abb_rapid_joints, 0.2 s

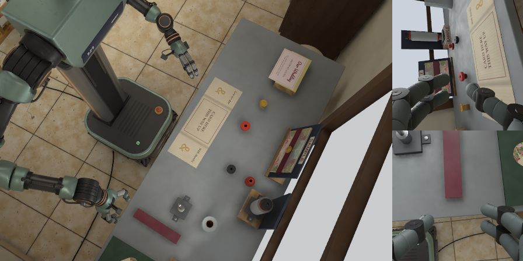R joints -28 65 111 48 -54 116, 399 -451 883, 34 0 -94, -3 -100 -1, 57, tips 0 -38 146, 12 36 146, -12 36 146. L joints -43 7 119 79 -26 -82, 364 150 908, 81 -47 -34, -29 17 -94, 19, tips 0 19 145, 12 -18 146, -12 -18 146. Torso joints 799. Base. Camera 674 -387 2189, -13 25 -96, 87 49 1
T_ROB_R: MoveAbsJ [-28.1,65.1,111.4,48.5,-54.0,116.1], vmax, fine, tool0;
T_ROB_R: g_MoveTo 57.3;
T_ROB_R: Set_thumb [0.0,-38.3,145.6];
T_ROB_R: Set_index [11.5,36.1,146.1];
T_ROB_R: Set_middle [-11.5,36.1,146.1];
T_ROB_L: MoveAbsJ [-42.9,6.9,118.6,79.5,-26.0,-82.3], vmax, fine, tool0;
T_ROB_L: g_MoveTo 19.4;
T_ROB_L: Set_thumb [0.0,18.8,145.3];
T_ROB_L: Set_index [11.5,-17.7,146.4];
T_ROB_L: Set_middle [-11.5,-17.7,146.4];
Set_torso [798.8];
Set_base [0.0,0.0,0.0];

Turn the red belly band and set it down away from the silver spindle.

T_ROB_R: MoveAbsJ [-28.8,66.8,112.0,49.1,-53.2,117.5], vmax, fine, tool0;
T_ROB_R: g_MoveTo 57.7;
T_ROB_R: Set_index [11.5,36.5,146.2];
T_ROB_R: Set_middle [-11.5,36.5,146.2];
T_ROB_L: MoveAbsJ [-43.2,7.1,119.7,78.0,-26.0,-80.5], vmax, fine, tool0;
T_ROB_L: g_MoveTo 19.7;
T_ROB_L: Set_thumb [0.0,19.1,145.4];
T_ROB_L: Set_index [11.5,-17.9,146.1];
T_ROB_L: Set_middle [-11.5,-17.9,146.1];
Set_torso [774.6];
Set_base [0.1,0.0,0.0];
